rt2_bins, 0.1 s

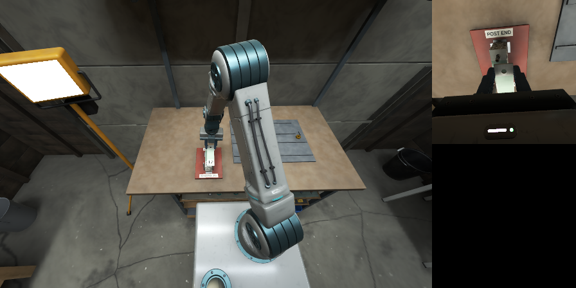R 474 164 118, -8 6 -99, -1 -100 -6, 35. Base. Camera -3 148 796, 59 -2 -81, -3 -100 0

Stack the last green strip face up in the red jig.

0 127 130 128 128 128 128 187 128 128 128
